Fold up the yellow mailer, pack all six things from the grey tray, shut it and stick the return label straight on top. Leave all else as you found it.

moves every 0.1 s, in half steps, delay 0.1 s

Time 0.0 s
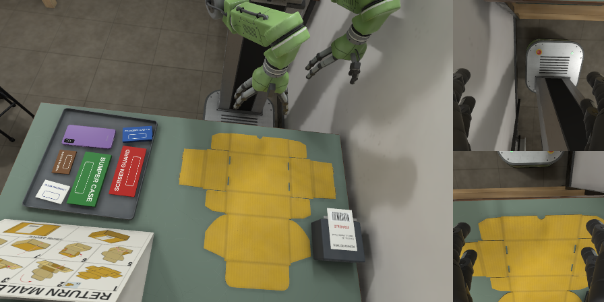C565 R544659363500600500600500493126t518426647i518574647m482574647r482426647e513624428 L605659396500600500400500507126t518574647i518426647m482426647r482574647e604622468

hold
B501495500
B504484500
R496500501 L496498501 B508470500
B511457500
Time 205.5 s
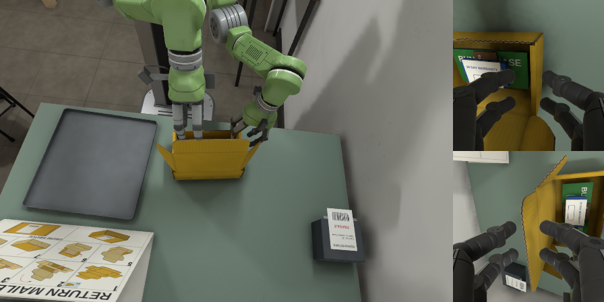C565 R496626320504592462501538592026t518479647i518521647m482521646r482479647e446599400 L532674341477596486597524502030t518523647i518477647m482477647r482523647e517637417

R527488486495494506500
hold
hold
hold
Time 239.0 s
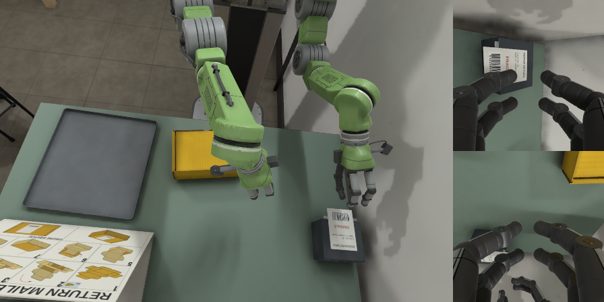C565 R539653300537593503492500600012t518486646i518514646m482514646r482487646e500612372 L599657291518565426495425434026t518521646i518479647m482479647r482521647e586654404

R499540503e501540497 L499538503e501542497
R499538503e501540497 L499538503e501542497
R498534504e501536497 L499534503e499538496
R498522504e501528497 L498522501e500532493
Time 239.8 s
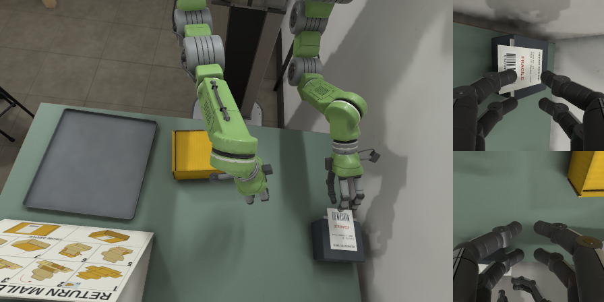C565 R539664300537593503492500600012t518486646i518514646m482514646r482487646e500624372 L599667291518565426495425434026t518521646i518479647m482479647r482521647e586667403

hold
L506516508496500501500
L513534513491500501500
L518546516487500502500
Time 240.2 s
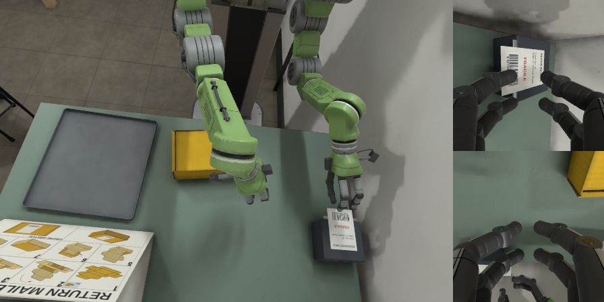C565 R539664300537593503492500600012t518486646i518514646m482514646r482487646e500624372 L600670292518563425495424435026t518521646i518479647m482479647r482521647e586668405

L517546515486498500500
L514546510488498501500
L507540500491500501500
L501526487
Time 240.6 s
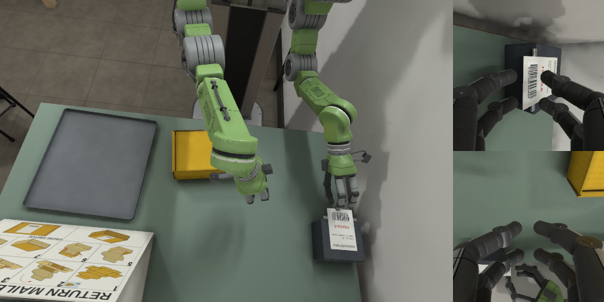C565 R539664300537593503492500600012t518486646i518514646m482514646r482487646e500624372 L604681293518556419496419442026t518521646i518479647m482479647r482521647e586674415

L498514479
L498506475
L496502476
L497498485
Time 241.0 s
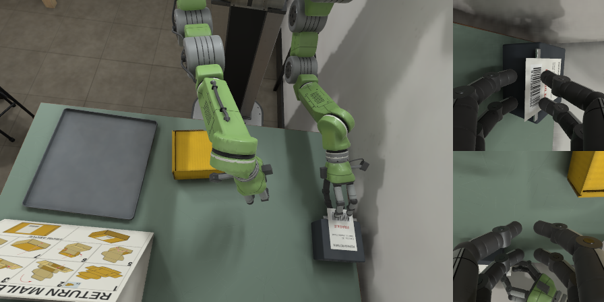C565 R539664300537593503492500600012t518486646i518514646m482514646r482487646e500624372 L604683288518556419496418443026t518521646i518479647m482479647r482521647e586674411

hold
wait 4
L499498503
hold
hold
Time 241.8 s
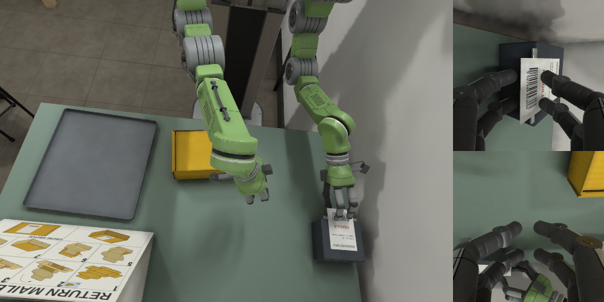C565 R539664300537593503492500600012t518486646i518514646m482514646r482487646e500624372 L604683287518556419496418443026t518521646i518479647m482479647r482521647e586674410

Lt500498500i500503500m500503500r500497500
L499498503t500495500i500505500m500505500r500495500
Li500505500m500505500r500495500
Lt500495500i500505500m500505500r500495500
Lt500495500i500505500m500505500r500495500
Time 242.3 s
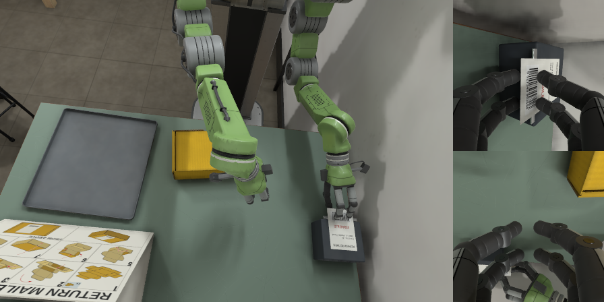C565 R539664300537593503492500600012t518486646i518514646m482514646r482487646e500624372 L604683287518556419496418443015t518515646i518484647m482484647r482516647e586674410

Lt500495500i500505500m500505500r500495500
Lt500495500i500505500m500505500r500495500
Lt500495500i500505500m500505500r500495500
Lt500495500i500506500m500505500r500499500
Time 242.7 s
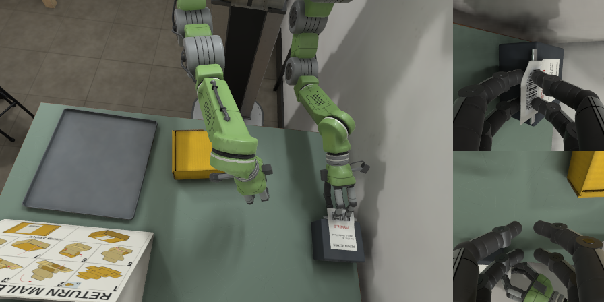C565 R539664300537593503492500600012t518486646i518514646m482514646r482487646e500624372 L604683287518556419496418443004t518509647i518489647m482490647r482511647e586674410

Lt500495500i500501499m500505500
Lt500498499i500505498m500504498r500494498
Lt500496497i500510495m500507496r500488495
Lt500493496i500515493m500511494r500483493
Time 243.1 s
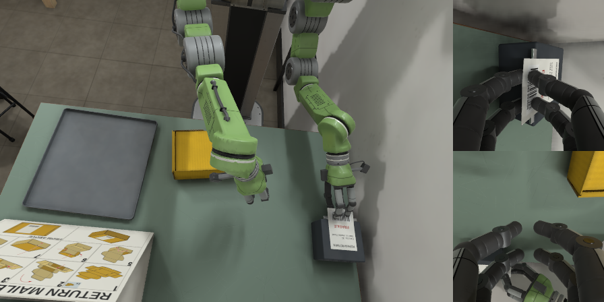C565 R539664300537593503492500600012t518486646i518514646m482514646r482487646e500624372 L604682287518556419496418443000t518506647i518490647m482494646r482511647e586674410

Lt500493496i500513494m500509495r500484493
Li500511495
Lm500508496
Lr500486494
hold
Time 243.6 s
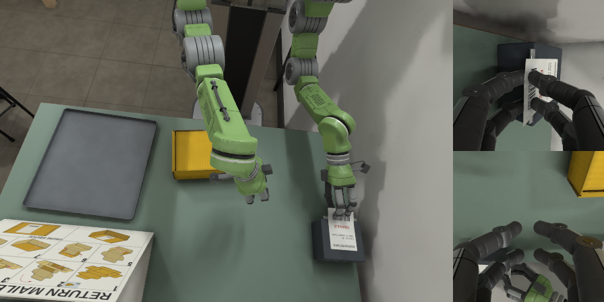C565 R539664300537593503492500600012t518486646i518514646m482514646r482487646e500624372 L604682287518555419496418443000t518506645i518493646m482496645r482510647e587674410

hold
L498496501
L499488498
L498478494r500485494
L497470492
